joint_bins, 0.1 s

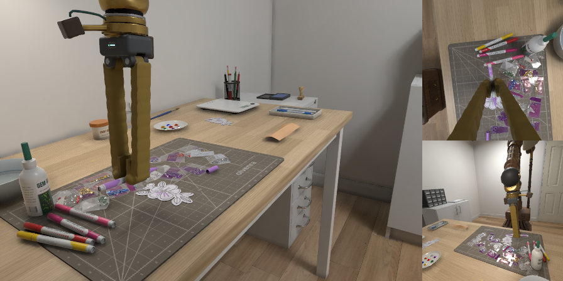R joints -7 38 93 9 49 -91, 929 143 823, -1 12 -99, 100 3 0, 8. Camera 535 444 1030, 56 -76 -32, -81 -58 -4

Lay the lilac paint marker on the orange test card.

132 127 130 126 127 126 13
